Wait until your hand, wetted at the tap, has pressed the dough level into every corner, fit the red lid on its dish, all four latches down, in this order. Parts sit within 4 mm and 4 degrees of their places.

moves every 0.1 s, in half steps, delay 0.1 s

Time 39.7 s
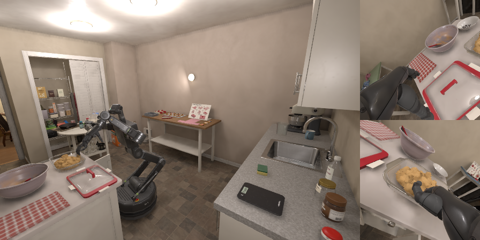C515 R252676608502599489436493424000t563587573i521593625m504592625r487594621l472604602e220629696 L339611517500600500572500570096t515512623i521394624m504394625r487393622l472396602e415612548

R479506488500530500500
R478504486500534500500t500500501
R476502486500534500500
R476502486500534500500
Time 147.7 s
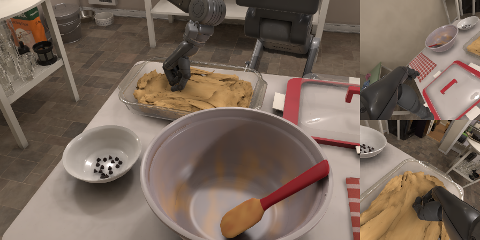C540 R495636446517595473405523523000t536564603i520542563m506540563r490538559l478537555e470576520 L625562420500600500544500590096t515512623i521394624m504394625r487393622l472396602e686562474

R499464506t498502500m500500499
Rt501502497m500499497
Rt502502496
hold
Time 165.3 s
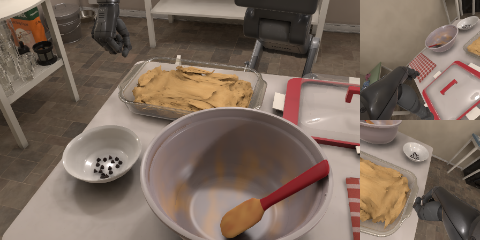C540 R456617465530594513456526414000t535565603i521542563m505540564r490537559l478537555e448574559 L624561419500600500544500590096t515512623i521394624m504394625r487393622l472396602e686562474

hold
hold
hold
hold
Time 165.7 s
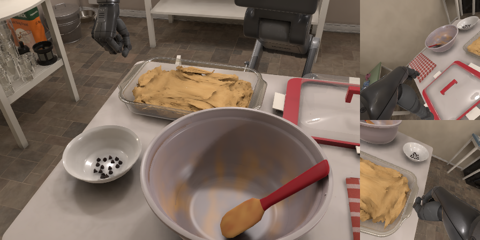C540 R456617465530594513456526414000t535565603i521542563m505540564r490537559l478537555e448574559 L624561419500600500544500590096t515512623i521394624m504394625r487393622l472396602e686562474

hold
hold
hold
hold
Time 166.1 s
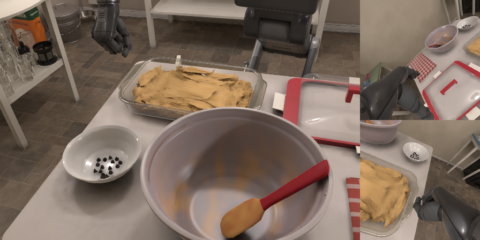C540 R456617465530594513456526414000t535565603i521542563m505540564r490537559l478537555e448574559 L624561419500600500544500590096t515512623i521394624m504394625r487393622l472396602e686562474

hold
hold
hold
hold
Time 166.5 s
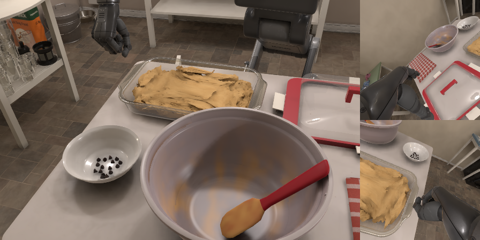C540 R456617465530594513456526414000t535565603i521542563m505540564r490537559l478537555e448574559 L624561419500600500544500590096t515512623i521394624m504394625r487393622l472396602e686562474

hold
hold
hold
hold
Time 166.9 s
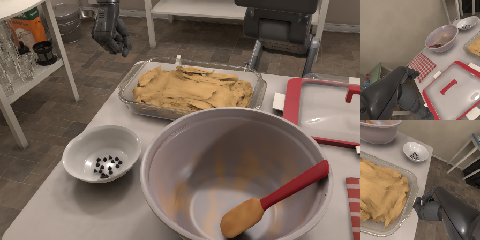C540 R456617465530594513456526414000t535565603i521542563m505540564r490537559l478537555e448574559 L624561419500600500544500590096t515512623i521394624m504394625r487393622l472396602e686562474

hold
hold
hold
hold
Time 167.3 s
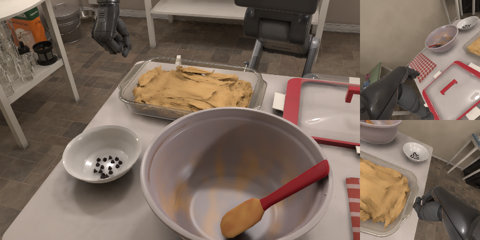C540 R456617465530594513456526414000t535565603i521542563m505540564r490537559l478537555e448574559 L624561419500600500544500590096t515512623i521394624m504394625r487393622l472396602e686562474

hold
hold
hold
hold
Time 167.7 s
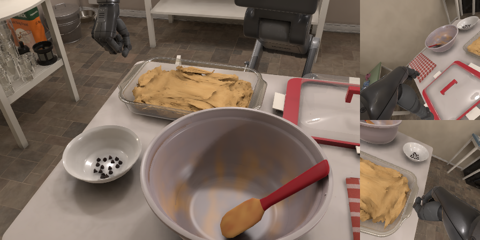C540 R456617465530594513456526414000t535565603i521542563m505540564r490537559l478537555e448574559 L624561419500600500544500590096t515512623i521394624m504394625r487393622l472396602e686562474

R548500504500496500500
R594502505500494500500
R624502505500490500500
R624502505500490500500e508486477
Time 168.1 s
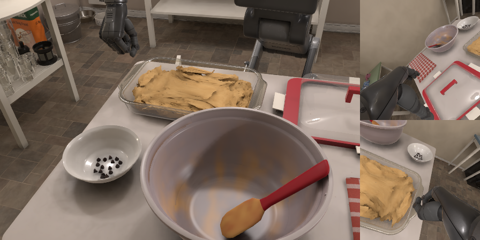C540 R464618466530594514458526413000t535565603i521542563m505540564r490537559l478537555e448574559 L624561419500600500544500590096t515512623i521394624m504394625r487393622l472396602e686562474

R624504505500490500500
R625504507500492500500
R624510505500492500500
R618520507500492500500
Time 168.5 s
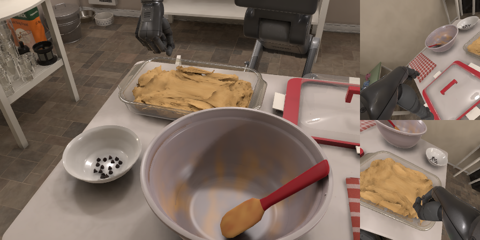C540 R488618466529595515463526411000t535565603i521542563m505540564r490537559l478537555e450572553 L624561419500600500544500590096t515512623i521394624m504394625r487393622l472396602e686562474

R591552505500492497500
R556582505
R521598504
R498592507e497536500
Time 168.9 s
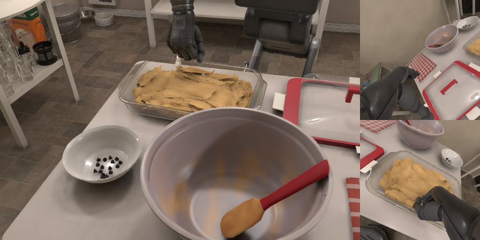C540 R507628467528594517468526409000t535565603i521542563m505540564r490537559l478537555e453574545 L624562419500600500544500590096t515512623i521394624m504394625r487393622l472396602e686562474

R484562509
R483542518501498502500
R480534523t497496504
R477534522t497495505m501500500r500501500
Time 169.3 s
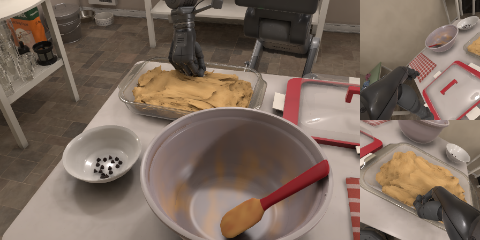C540 R506637466529595515468524408000t537570598i521542563m505540564r490537558l478537555e452578545 L625562419500600500544500590096t515512623i521394624m504394625r487393622l472396602e686562474

R475532524
R475532524t496493506m501501500
Rt495493507
R484522519t495492508m501501501r499500501
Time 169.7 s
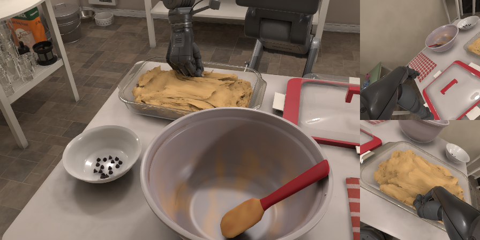C540 R504638466528595515469524408000t538570597i521542563m505540563r490538558l478537555e452579547 L625562419500600500544500590096t515512623i521394624m504394625r487393622l472396602e686562474

R487484520t494491509
R486448518t494490509
R480458517t493490509r500500501
R479496516t495494505m499500500r501500500
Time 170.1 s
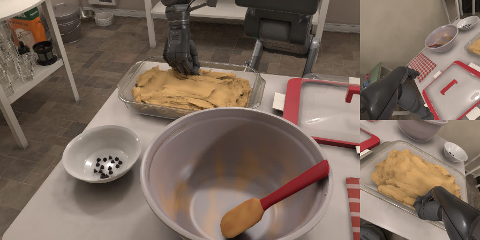C540 R501634469528594517468526409000t534565603i520542563m506541564r489538559l478537555e451577549 L624562419500600500544500590096t515512623i521394624m504394625r487393622l472396602e685562474

R478542511t501502498
R480564510t501502498
R482560513t501501499
R482542519t500498501
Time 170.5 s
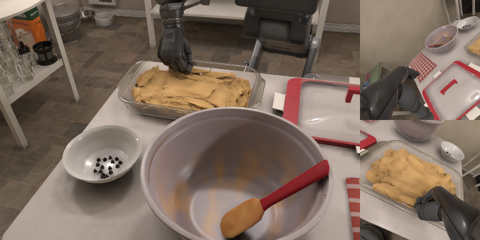C540 R498636469529594516468525409000t534566601i521542563m505541564r490538559l478537555e450579552 L624562419500600500544500590096t515512623i521394624m504394625r487393622l472396602e686562474

R478538521t499498502
R477536522
R475534524t497496504m501500502
R477534522t496495505
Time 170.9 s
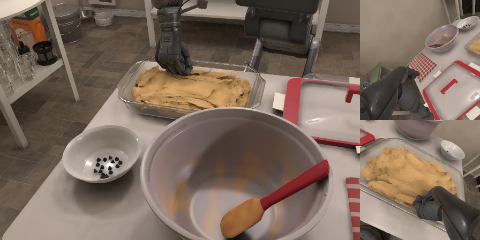C540 R496638469528595515469524408000t538568599i521542563m505540563r490538559l478537555e449580554 L625562419500600500544500590096t515512623i521394624m504394625r487393622l472396602e686562474

R478534521t494494506r499500500
R483526520m501501502
R484486519t493493507e497484512
R492442516t492493507
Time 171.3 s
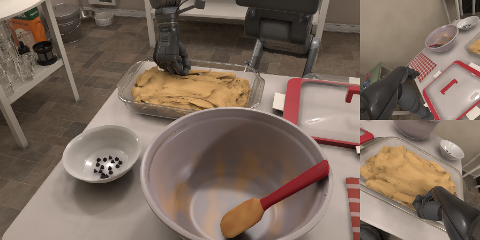C540 R495638470528595515469524408000t538568599i521542563m506539563r490537558l478537555e449580555 L625562419500600500544500590096t515512623i521394624m504394625r487393622l472396602e686562474

R523418500502504499500t493493507m500501502
R564420482499504498500t498498502m499500500
R593448468500506500500t502503498m499500499r501500500
R601474462500508500500t503504497
